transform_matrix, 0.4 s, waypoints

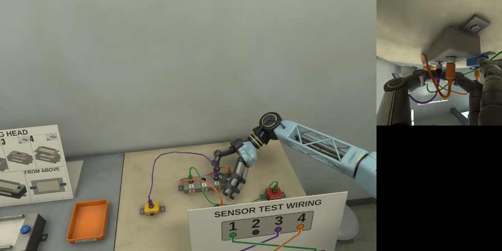R 727 87 914, -35 77 -53, -91 -42 -1, 6, tips 0 -16 159, 30 94 176, 0 13 160, -30 94 177. Base. Camera 169 183 1719, 72 1 -69, -3 -100 -4
matrix: 0.225 -0.908 -0.353 0.727 -0.475 -0.419 0.774 0.087 -0.851 -0.006 -0.526 0.914; gripper: 0.006; thumb: 0.000 -0.016 0.159; index: 0.030 0.094 0.176; middle: 0.000 0.013 0.160; ring: -0.030 0.094 0.177
base: 0.000 0.000 0.000

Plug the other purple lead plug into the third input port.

matrix: 0.225 -0.908 -0.354 0.726 -0.477 -0.420 0.772 0.086 -0.850 -0.005 -0.527 0.910; gripper: 0.000; thumb: 0.000 0.005 0.145; index: 0.030 0.095 0.176; middle: 0.000 -0.017 0.139; ring: -0.030 0.093 0.177
